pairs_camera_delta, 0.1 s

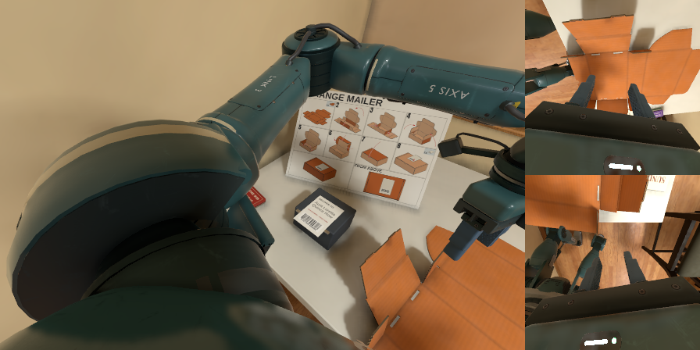R 356 352 122, 0 75 66, 84 36 -41, 40. L 323 106 348, 4 80 60, 94 -22 24, 60. Base. Head 63 41. Camera 532, 0 -75 -66

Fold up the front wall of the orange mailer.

R: position x=+0 y=+0 z=+0 rotation rx=+0.1 ry=+0.0 rz=+0.0 | L: position x=+0 y=+0 z=+0 rotation rx=+0.1 ry=+0.0 rz=+0.0 | base forward=-8 left=+1 turn_left=+4.1 | head pan=-0.1 tilt=+0.0
